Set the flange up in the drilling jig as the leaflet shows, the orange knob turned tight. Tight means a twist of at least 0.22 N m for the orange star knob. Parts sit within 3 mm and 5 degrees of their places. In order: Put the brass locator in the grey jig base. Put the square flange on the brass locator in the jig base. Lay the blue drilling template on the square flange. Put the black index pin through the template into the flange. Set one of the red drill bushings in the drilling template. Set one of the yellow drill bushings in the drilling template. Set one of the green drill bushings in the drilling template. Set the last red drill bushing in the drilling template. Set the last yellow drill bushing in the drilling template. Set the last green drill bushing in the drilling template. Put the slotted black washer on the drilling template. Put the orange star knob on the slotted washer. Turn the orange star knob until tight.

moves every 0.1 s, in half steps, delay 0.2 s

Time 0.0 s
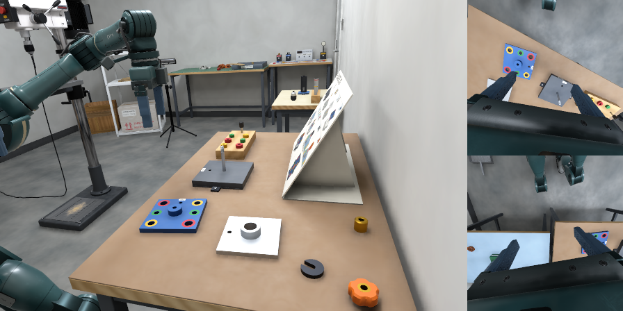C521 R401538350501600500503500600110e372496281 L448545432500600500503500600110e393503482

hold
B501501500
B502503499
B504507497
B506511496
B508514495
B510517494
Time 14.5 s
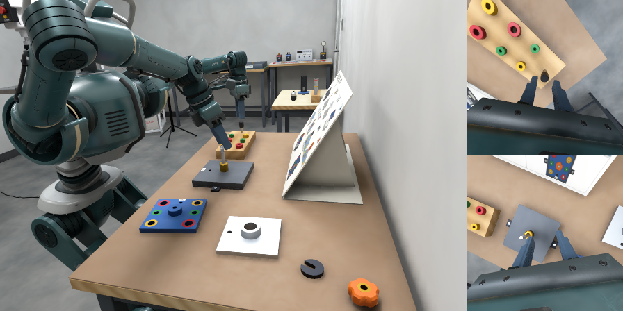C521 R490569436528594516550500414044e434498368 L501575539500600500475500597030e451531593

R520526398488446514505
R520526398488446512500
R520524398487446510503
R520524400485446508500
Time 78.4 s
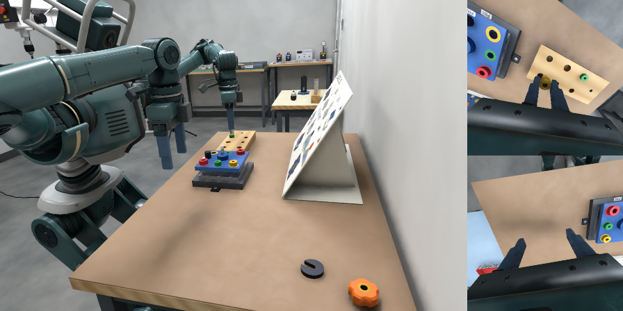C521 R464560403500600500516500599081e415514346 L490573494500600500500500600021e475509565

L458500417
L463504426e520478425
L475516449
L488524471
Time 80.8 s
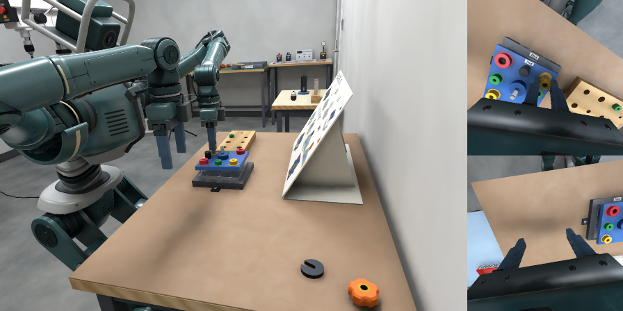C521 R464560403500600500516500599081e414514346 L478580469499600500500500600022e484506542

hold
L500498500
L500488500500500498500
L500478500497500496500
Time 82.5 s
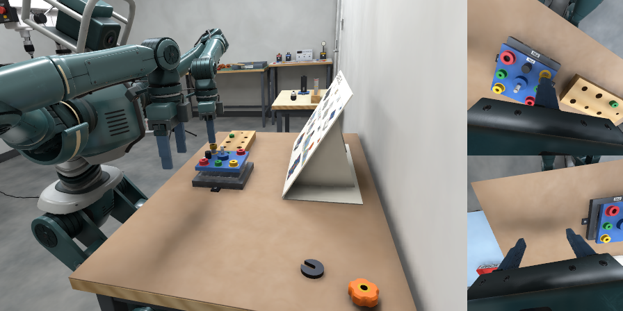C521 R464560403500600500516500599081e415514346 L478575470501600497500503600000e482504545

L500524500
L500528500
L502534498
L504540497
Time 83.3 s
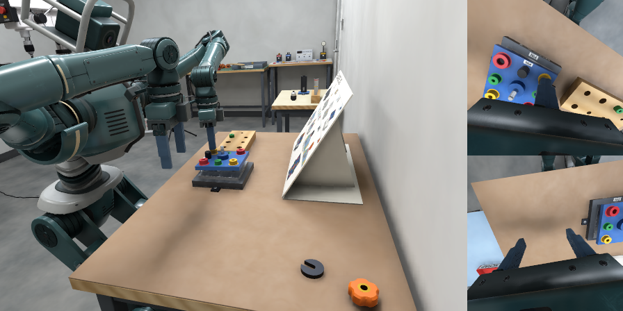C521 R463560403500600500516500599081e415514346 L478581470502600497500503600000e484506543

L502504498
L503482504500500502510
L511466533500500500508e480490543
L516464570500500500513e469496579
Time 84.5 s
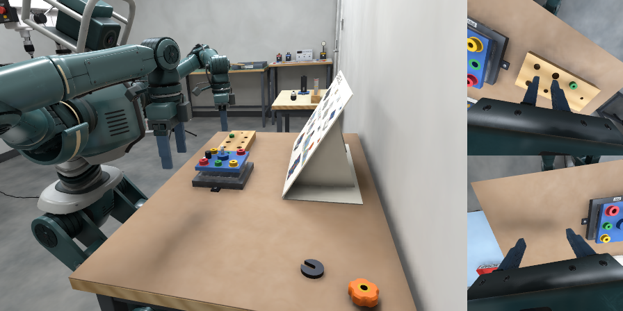C521 R464560402500600501516499599081e414514346 L488578515500600499500501600031e462520584

L515528565504500499500
L509532535
L504520514
hold
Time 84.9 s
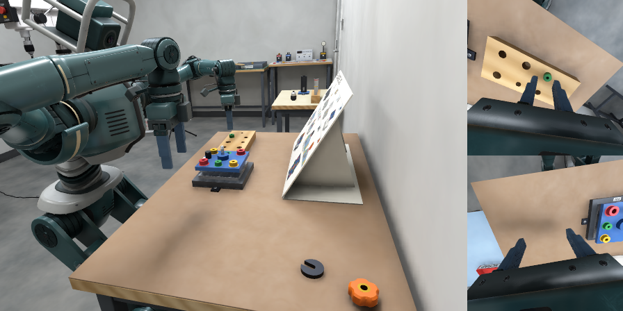C521 R464560403500600501516499599081e414514346 L491583527500600500500500600031e453530592

hold
hold
hold
L500514498
L502528498
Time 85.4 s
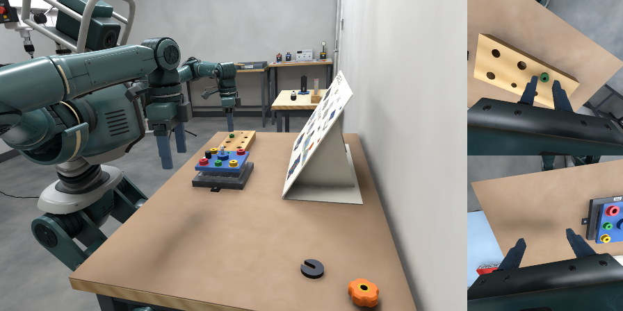C521 R464560403500600500516500599081e415514346 L491584527500600500500500600031e453530592

L502532500
L500528500
L498516498
L500504500
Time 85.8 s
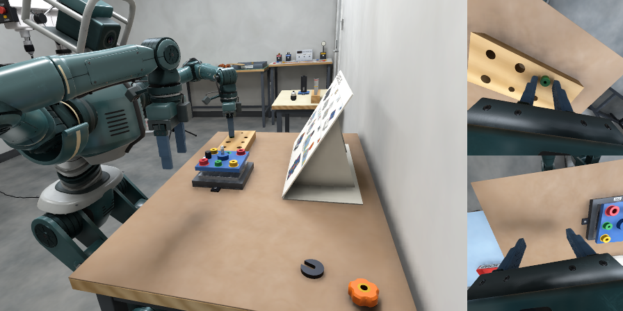C521 R464560403500600500516500599081e415514346 L491590527500600500500500600031e454532592

hold
L500500500500500500470
hold
hold
hold
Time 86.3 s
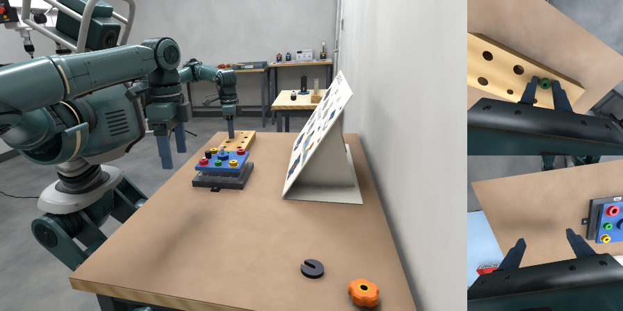C521 R464560403500600500516500599081e415514346 L491590527500600500500500600019e454532592

hold
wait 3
L500480500
L500460498e500486498
L499444482e512472488
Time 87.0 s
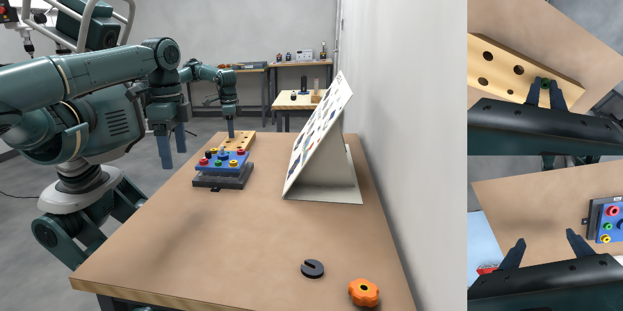C521 R464560403500600500516500599081e415514346 L491589527500600500500500600018e453531592

L499436462e527458476
L497448436e543446462
L496468416e555438444
L496480404
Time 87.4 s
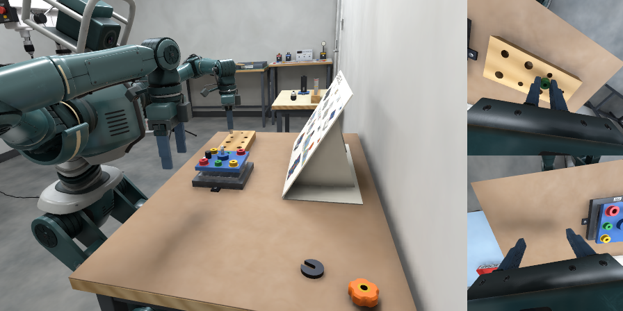C521 R464560403500600500516500599081e415514346 L491577521500600500500500600018e459523587

L496486402498500500500
L494492400
L494494402
L496494402e542464411
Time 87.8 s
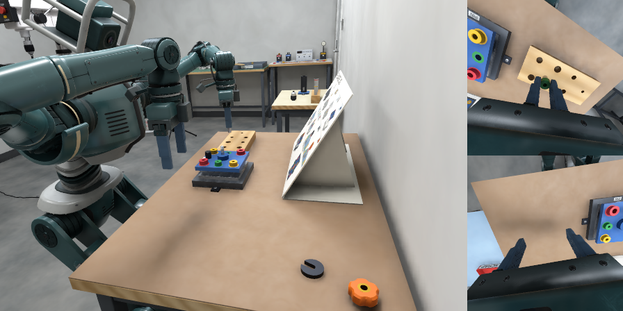C521 R464560403500600500516500599081e415514346 L490573500500600501500499600018e472511569

L496496402e535468408
L497500408e530478411
L497506420e525490422
L498516446e518500445
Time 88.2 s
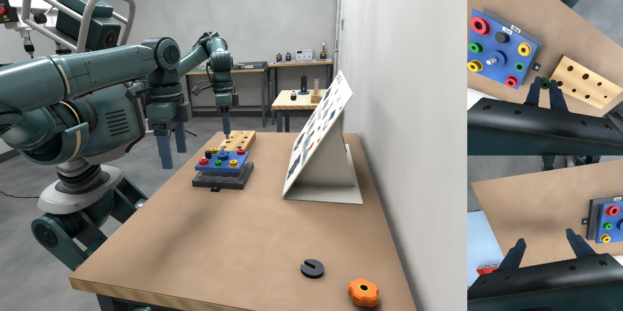C521 R464560402500600500516500599081e415514346 L489572476500600501500499600018e481505549

L500524470e512506470
L500518488
L500506498
hold
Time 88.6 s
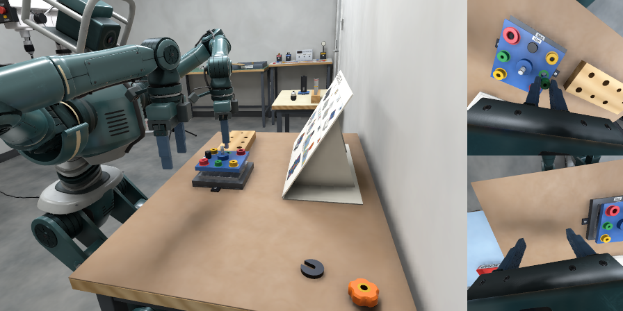C521 R464560403500600500516500599081e415514346 L489576467500600500500500600018e484505540

hold
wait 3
L500506500500500502500
L502514500
L502514500
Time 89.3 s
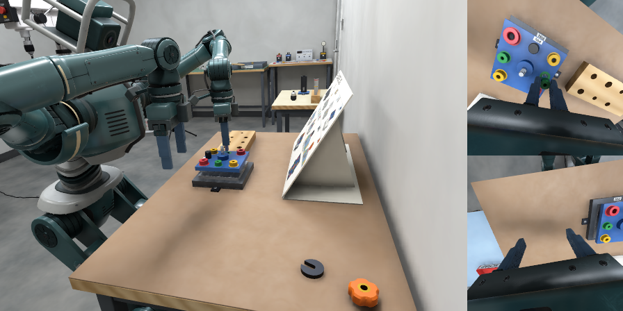C521 R464560403500600500516500599081e414514346 L489576467500600500500500600018e484505541

L500512500
L500512502
L500514502
L500514500
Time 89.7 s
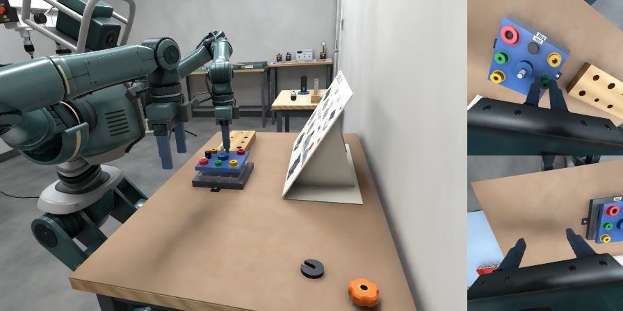C521 R464560403500600500516500599081e415514346 L489579467500600500500500600018e485506540

hold
hold
L500510500500500502510
L500508500500500502509
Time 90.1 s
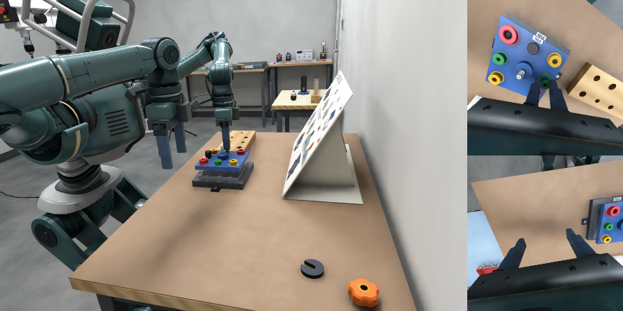C521 R464560403500600500516500599081e415514346 L489580467500600500500500600018e485507540

hold
hold
L498494500498500498500
L500484500496500501500
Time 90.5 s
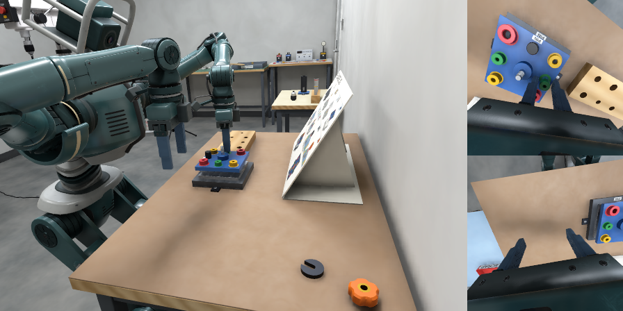C521 R464560402500600500516500599081e414514346 L489581467499600500500500600027e485507540

L502476500496500501500
L502474500496500501500
L500480500
hold
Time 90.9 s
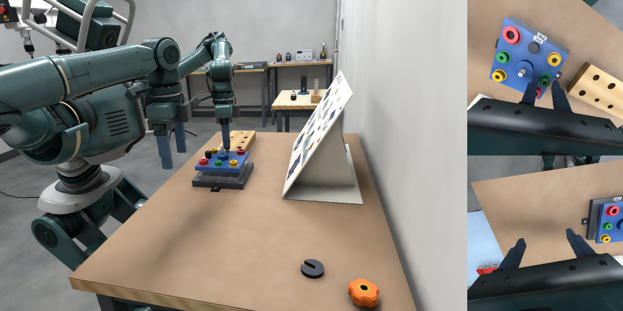C521 R464560403500600500516500599081e414514346 L489576467499600497500503600027e484506542

hold
L500500500500500500473
hold
hold
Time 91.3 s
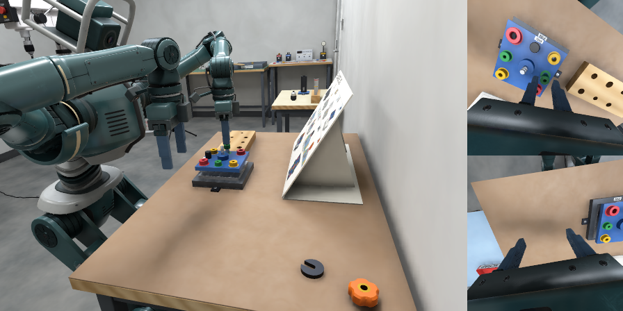C521 R464560403500600500516500599081e415514346 L489575467499600497500503600023e484506543

hold
hold
hold
L500502500
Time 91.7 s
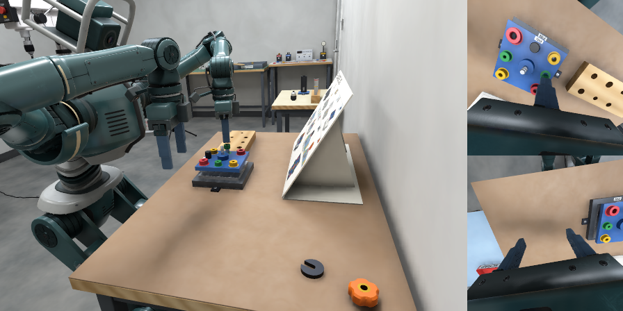C521 R464560403500600500516500599081e415514346 L489575467499600497500503600000e484506543

L500514500
L500524500
L500528500
L500534500e505508495
L500540498e505508495
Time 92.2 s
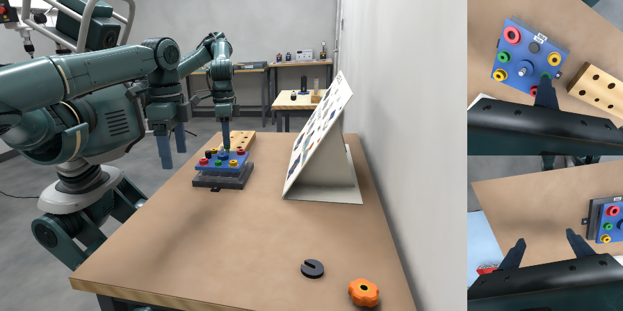C521 R463560403500600500516500599081e415514346 L489578468499600497500503600000e485507542

L498544498
L498538500
hold
hold
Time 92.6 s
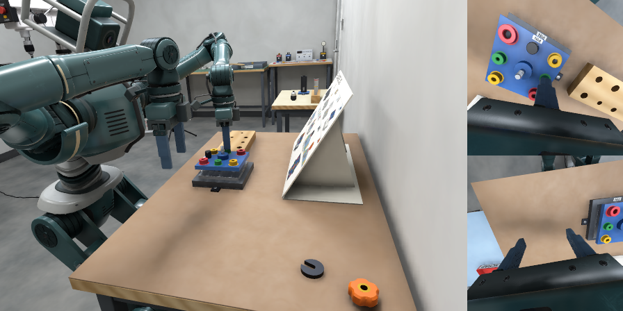C521 R463560403500600500516500599081e415514346 L489581468500600497500503600000e485508542

L498504500
L498482502500500502510
L501458520500500502509
L504444544500500500524
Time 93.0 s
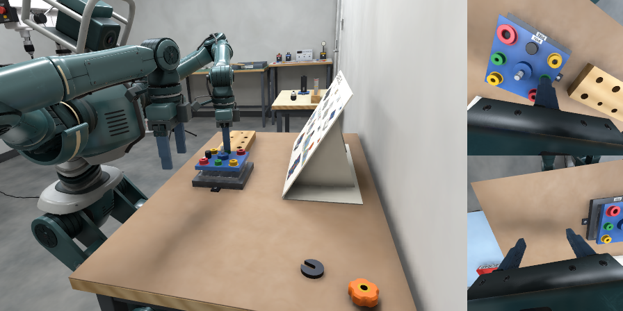C521 R464560402500600501516499599081e414514346 L489580468499600497500503600001e485508542

L506452560
L508462568502500500529e469492563
L507464580
L509464590504500499528
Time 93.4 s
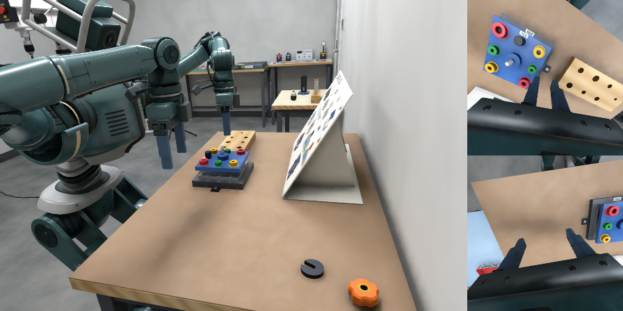C521 R464560403500600500516500599081e414514346 L490569480499600497500503600032e479506555

L509466594
L509468590502500498525e455520569
L509474579502500498500e458518559
L508482570504500499512e466520545
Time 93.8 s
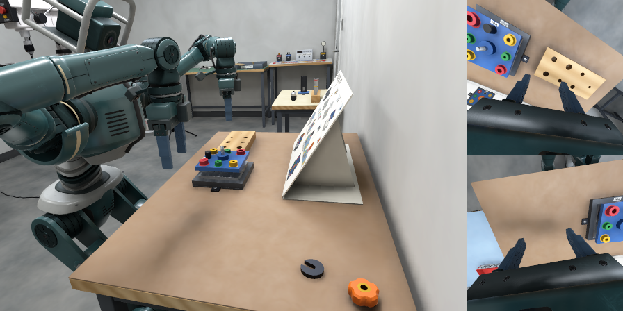C521 R464560403500600501516499599081e414514346 L492562500500600498500502600068e469509572

L506494556e475520534
L504504542
L503504524
L501502508
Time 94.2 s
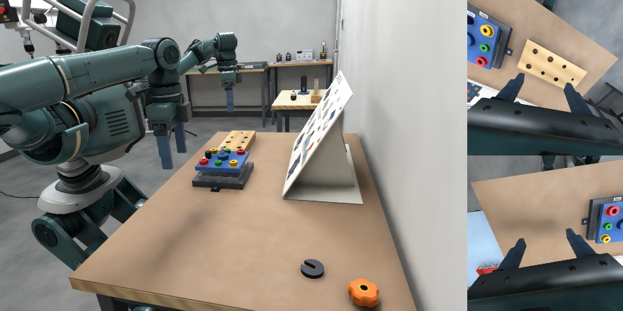C521 R464560403500600500516499599081e414514346 L493560512500600500500500600080e463514581

hold
hold
B501500500
B509496500
B522490500
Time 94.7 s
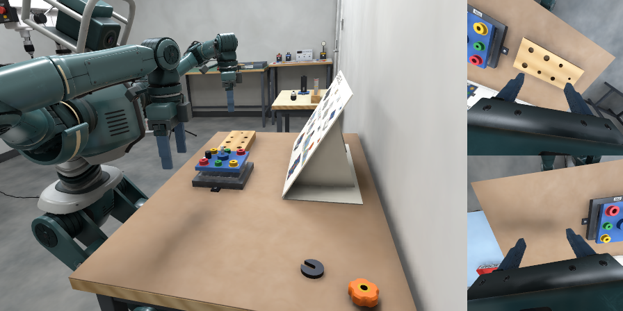C521 R464560403500600500516500599081e415514346 L494560514500600500500500600080e463515581

B535484500
B542481500
B540481500
B531486500
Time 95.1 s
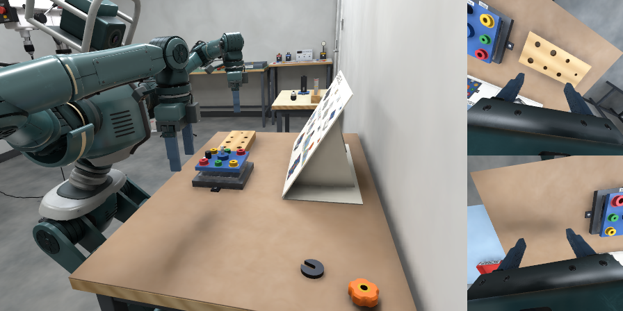C521 R475560393500600500516500599081e426514336 L505560504500600500500500600080e474515572

B516493500
hold
hold
hold
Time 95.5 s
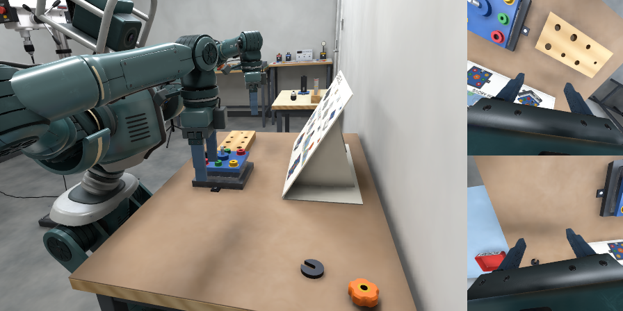C521 R483560386500600501516499599081e434514330 L513560497500600500500500600080e482515565

hold
hold
hold
R516510488500514500497
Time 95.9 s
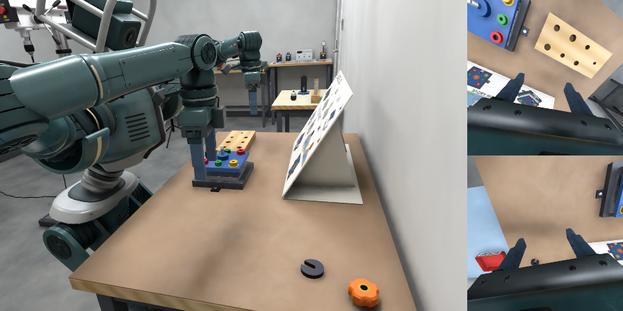C521 R482560387500600500516500599081e433514331 L512560498500600500500500600080e481515566

R537524475500530500492
R555536462500546500500
R566542452500558500495
R575548445498564500500
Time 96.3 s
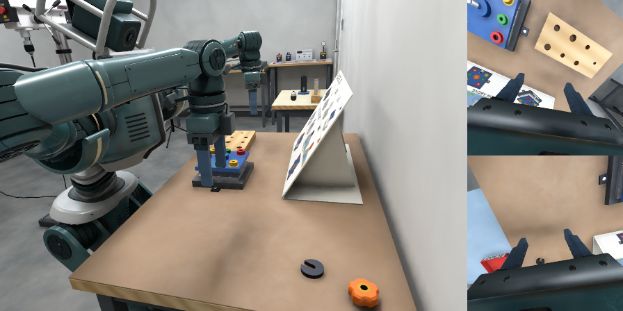C521 R490564382500600501536499593073e435516330 L512560498500600500500500600080e481515566

R579550444498566500496e530508512
R579550444498568498500
R579550444498570498494
R575550447500570498500
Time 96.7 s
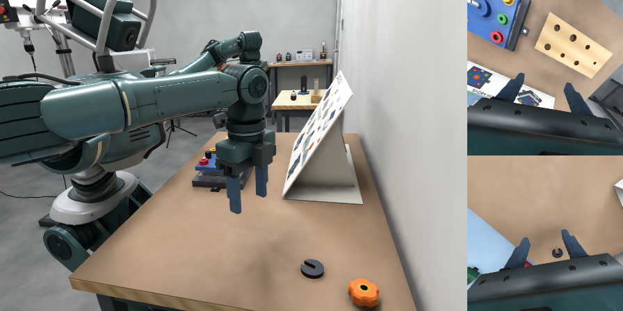C521 R509576368500600500581500559060e442519333 L512560498500600500500500600080e481515566

R570548450498570498497
R561544457498562498500
R553544464500550498500
R537544475500534498500
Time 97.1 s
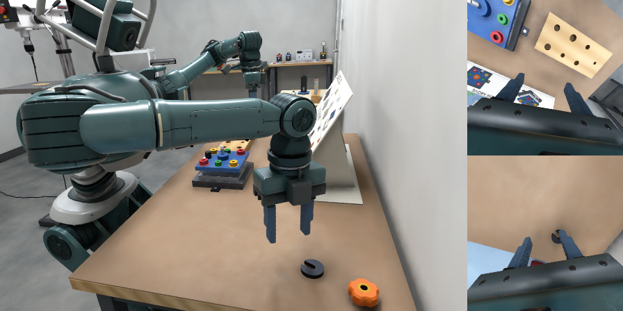C521 R523587358500600500599500513055e451524337 L512560498500600500500500600080e481515566

R520540487500518500500
R509524495500508500500
hold
hold
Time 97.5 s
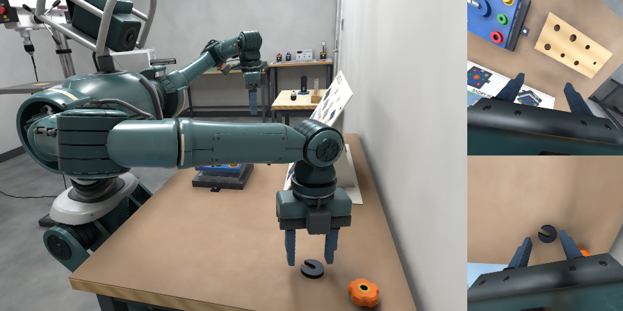C521 R528594355500600500600500500055e455528340 L512560498500600500500500600080e481515566

hold
hold
R502514500
R504528499500500500460
R504522499500500500460
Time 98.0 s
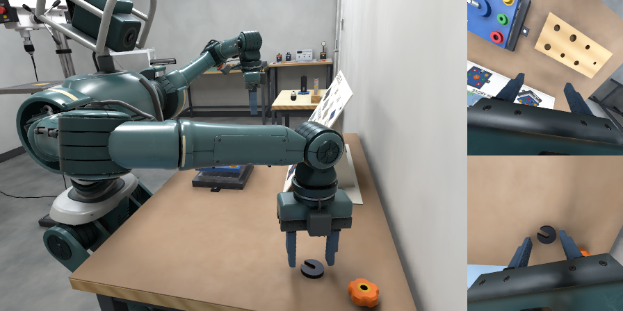C521 R528595355500600500600500500055e455529340 L512560498500600500500500600080e481515566

R502506500500500500460
R500500500500500500460
R500500500500500500490
R500500500500500500490
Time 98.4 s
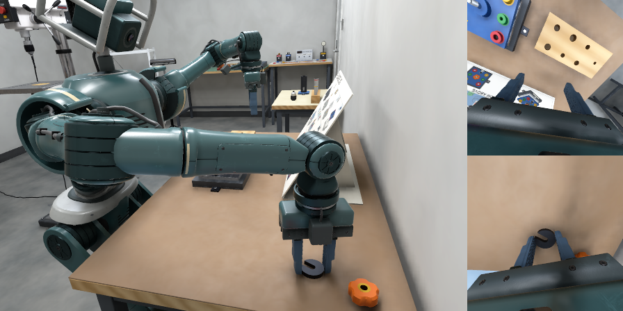C521 R528598355500600500600500500038e456530340 L512560498500600500500500600080e481515566

R500500500500500500490
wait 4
R500478500
R499458504500498500500e494476501
R491446521500488500500e492466501
R484444543500476500500
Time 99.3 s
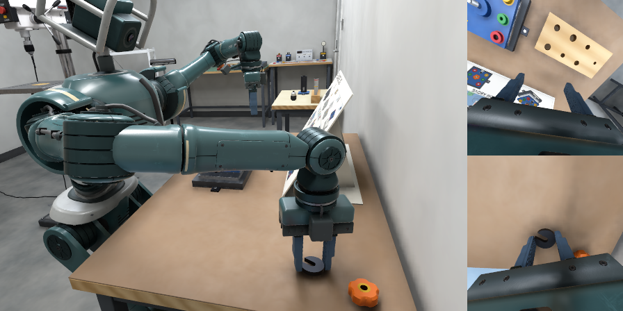C521 R528593355500600500600500501038e455528340 L512560498500600500500500600080e481515566

R477456554500464500500
R474472560500454500500
R472480571500448500500
R467482579500448502500
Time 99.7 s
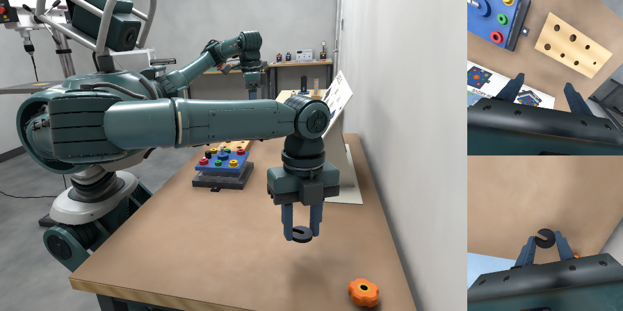C521 R523583369501600500595500532038e453522340 L512560498500600500500500600080e481515566

R464482586500450502500
R462480590502450500500
R463480592502448500500e513482518
R463482594500448500500e520480525
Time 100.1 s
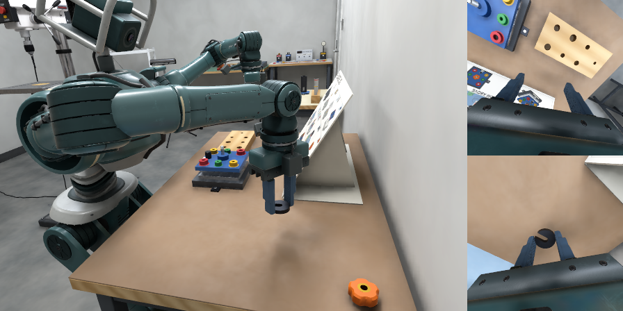C521 R515580385500600500578500562038e454519341 L512560498500600500500500600080e481515566

R463482594500450502500e522482529
R461482592502450502500
R462482590502450500500
R463482592500450500500
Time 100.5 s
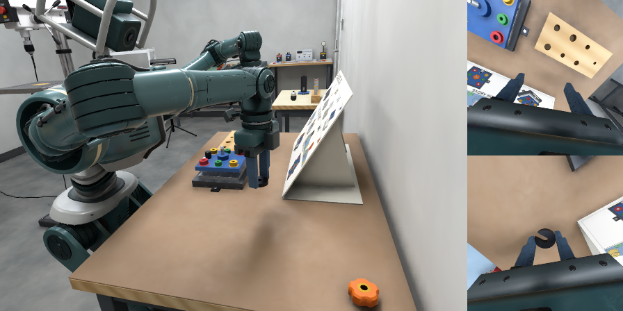C521 R507576406500600500548500588038e459515348 L512560498500600500500500600080e481515566

R463482592500450502500
R463482592502448502500
R461482592502448500500e529482559
R462482590500450500500
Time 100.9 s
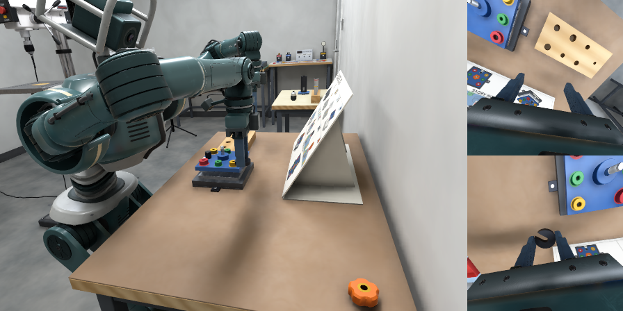C521 R498572427500600500510500599038e467513359 L512560498500600500500500600080e481515566

R465486582500450500500
R470490575502450500500
R473494566502454500500
R476498558500464502500
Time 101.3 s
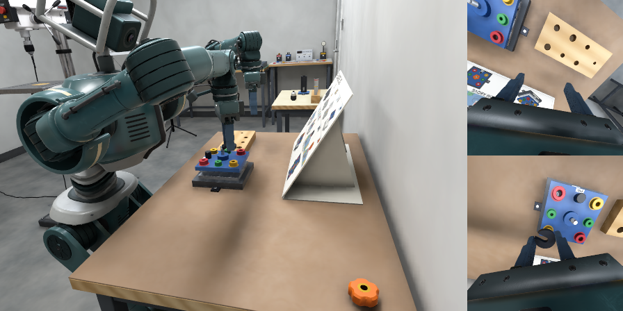C521 R489568447501600500467500594038e472511372 L512560498500600500500500600080e481515566

R482510541500476502500
R490522526500486500500
R495518511
hold
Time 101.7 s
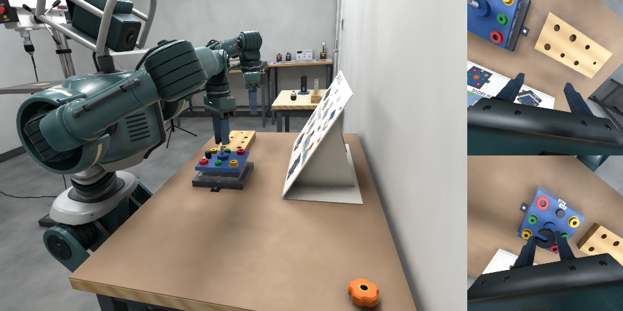C521 R486571455500600499452500588038e476512381 L512560498500600500500500600080e481515566

R500500500502500500500
hold
hold
hold
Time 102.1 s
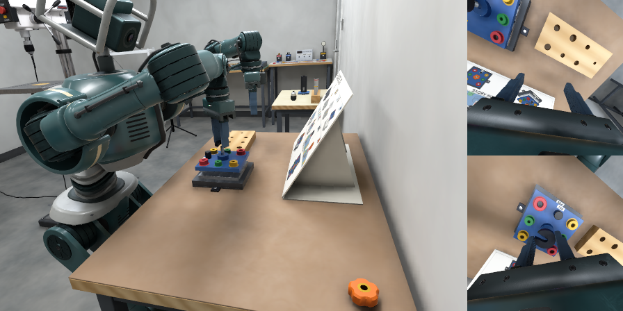C521 R486572455500600500452500587038e476513381 L512560498500600500500500600080e481515566

hold
R503504504498500500500
R501508508
R501512506
R500514502
R500520500
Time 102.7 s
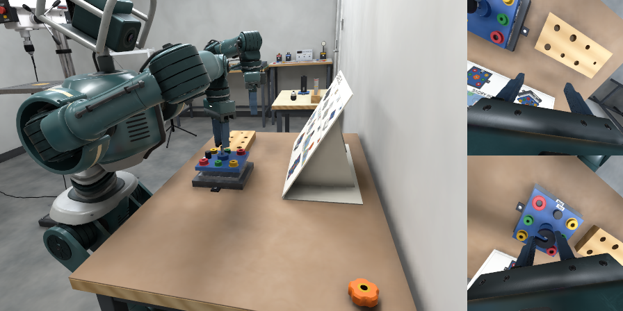C521 R486573456500600499452500587038e476513382 L512560498500600500500500600080e481515566

R500526500
R500526500
R500520500
R500516500
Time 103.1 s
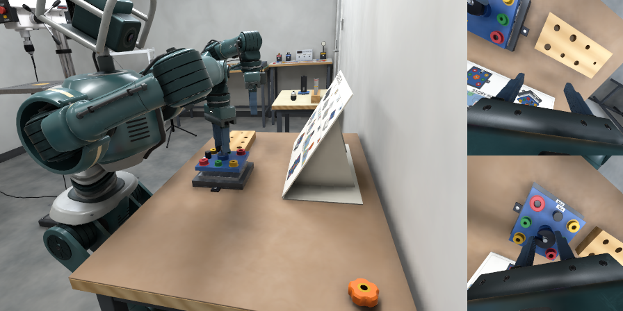C521 R486578456500600500452500587038e477516382 L512560498500600500500500600080e481515566

hold
hold
hold
R500500500500500500510
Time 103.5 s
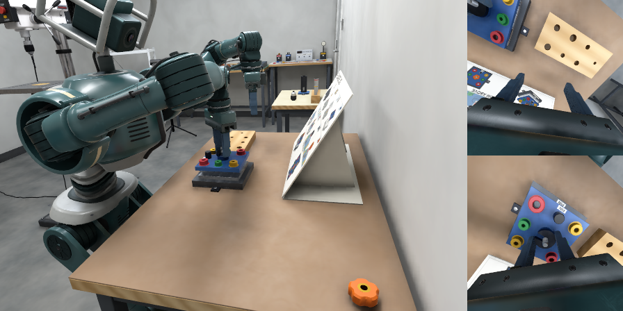C521 R486580456500600499452500588038e478517382 L512560498500600500500500600080e481515566

R500500500500500500509
hold
hold
R500488500e496488501
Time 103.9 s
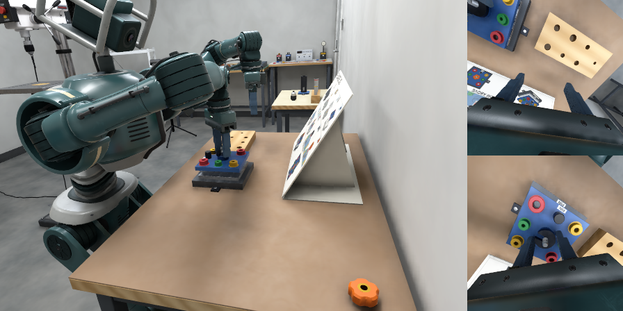C521 R486580456500600499452501588047e478517382 L512560498500600500500500600080e481515566

R500466500e492478499
R508456487500508500500e488476486
R521462461500520500500
R530474439500530500500
